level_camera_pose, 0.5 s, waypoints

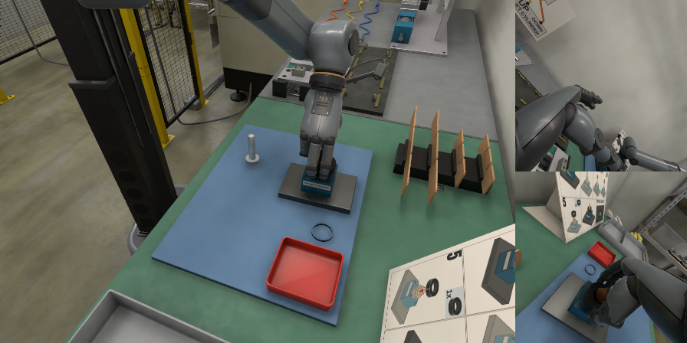R 115 427 473, 1 100 0, -33 1 -94, 49, tips 16 14 124, 26 79 125, 6 79 124, -13 40 61. L 83 225 1069, -6 -17 -98, -100 0 6, 96, tips 17 13 122, 29 -106 124, 6 -107 125, -18 -107 121. Base. Camera 1379, -2 69 72, 100 3 0
R529607368501600500467501406049t500500500i500500500m500500500r500500500 L521556517494483402400500506096t500500500i500500500m500500500r500500500 B500500500

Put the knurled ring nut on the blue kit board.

R529607368501600500551500414034t502530493i499483497m500484496r500501497 L521556517494484402400500506096 B500500499
